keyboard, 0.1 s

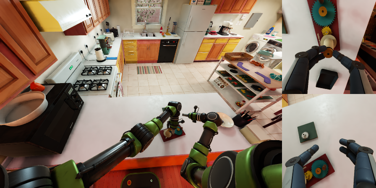R 427 738 446, 7 82 57, 99 2 -15, 54, tips 0 -36 146, 12 35 147, -12 35 147. L 249 770 333, 0 100 0, 4 0 -100, 15, tips 0 17 144, 12 -14 146, -12 -16 146. Base. Camera 1809, 1 72 69, 100 -1 0

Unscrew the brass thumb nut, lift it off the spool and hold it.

L> f1 q4 x14
